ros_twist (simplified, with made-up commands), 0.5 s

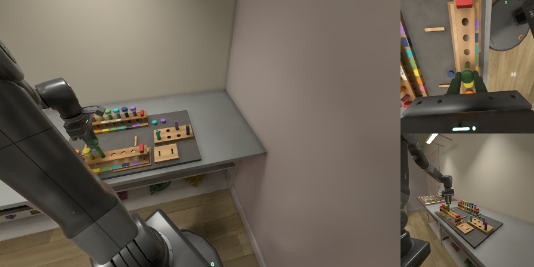R 488 -87 165, 0 0 -100, -85 53 0, 28. Base. Camera -114 -60 654, 48 -51 -71, -73 -68 0

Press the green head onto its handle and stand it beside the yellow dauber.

twist: {linear: {x: -0.002, y: 0.000, z: -0.068}, angular: {x: 0.00, y: 0.00, z: 0.00}}
gripper: {position: 0.018}
cmd_vel: {linear: {x: 0.000, y: 0.000}, angular: {z: 0.000}}
